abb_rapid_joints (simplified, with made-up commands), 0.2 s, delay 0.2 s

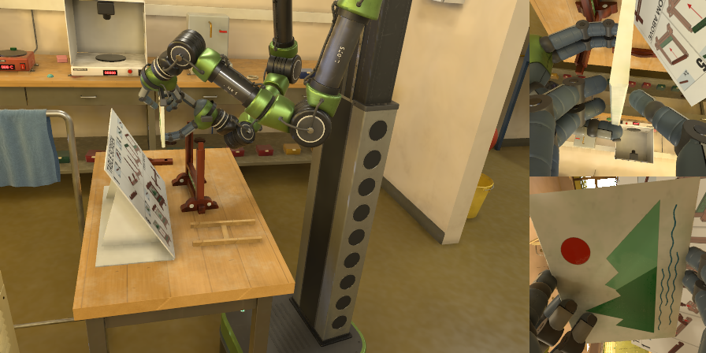R joints -40 -26 95 -143 -76 -47, 439 -141 278, 99 -16 -1, -1 0 -100, 114, tips 0 -65 146, 12 66 146, -12 66 147. L joints -28 6 116 17 -74 -146, 453 -110 321, -17 -59 -79, 98 -21 -5, 21, tips 0 19 145, 12 -18 146, -12 -18 146. Torso joints 779. Base. Camera 704 1096 721, -39 -81 -45, -91 40 8
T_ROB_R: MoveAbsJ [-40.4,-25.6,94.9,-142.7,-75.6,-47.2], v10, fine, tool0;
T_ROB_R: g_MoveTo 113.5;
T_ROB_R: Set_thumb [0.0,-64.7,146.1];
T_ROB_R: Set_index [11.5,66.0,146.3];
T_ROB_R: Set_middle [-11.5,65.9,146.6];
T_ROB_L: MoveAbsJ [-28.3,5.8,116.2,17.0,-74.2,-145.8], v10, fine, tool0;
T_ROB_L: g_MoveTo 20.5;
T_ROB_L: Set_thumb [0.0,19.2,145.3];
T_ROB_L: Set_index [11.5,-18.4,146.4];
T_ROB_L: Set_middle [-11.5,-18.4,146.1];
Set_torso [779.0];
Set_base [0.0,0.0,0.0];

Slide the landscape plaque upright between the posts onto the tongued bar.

T_ROB_R: MoveAbsJ [-40.4,-25.6,95.0,-142.7,-75.7,-47.3], v10, fine, tool0;
T_ROB_R: g_MoveTo 98.8;
T_ROB_R: Set_thumb [0.0,-31.9,148.1];
T_ROB_R: Set_index [11.5,34.0,149.3];
T_ROB_R: Set_middle [-11.5,36.6,149.1];
T_ROB_L: MoveAbsJ [-28.3,5.8,116.3,17.0,-74.2,-145.9], v10, fine, tool0;
T_ROB_L: g_MoveTo 6.9;
T_ROB_L: Set_thumb [0.0,10.9,145.4];
T_ROB_L: Set_index [11.5,-11.1,146.5];
T_ROB_L: Set_middle [-11.5,-12.0,146.2];
Set_base [0.1,0.0,0.0];
